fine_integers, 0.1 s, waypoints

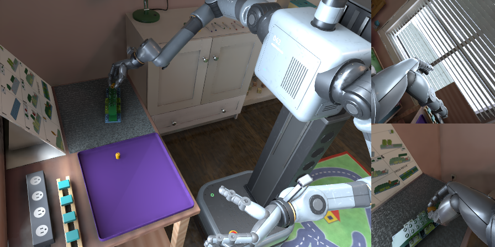R 561 -461 85, 51 41 -76, 42 -89 -20, 0, tips 13 34 123, 24 56 125, 6 44 64, -13 41 58. L 498 320 296, 78 -62 2, -62 -78 8, 96, tips 17 13 122, 29 -106 123, 6 -107 125, -18 -107 121. Base. Camera 731 543 849, -34 -63 -70, -92 38 10
56142,-46094,8478,-26244,-4903,-8764,0,1306,3386,12258,2433,5631,12454,560,4382,6379,-1336,4096,5762,49821,31992,29645,18076,-5502,18027,9600,1685,1263,12196,2906,-10598,12349,560,-10690,12459,-1799,-10702,12099,0,0,0

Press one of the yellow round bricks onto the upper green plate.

55944,-41835,9020,-26848,-7105,-6396,0,2386,6311,11037,2242,2872,10890,560,4483,6309,-1335,4186,5668,49767,32007,29595,18058,-5664,17989,9600,1683,1261,12196,2905,-10594,12350,560,-10686,12460,-1800,-10705,12098,-1,-2,7
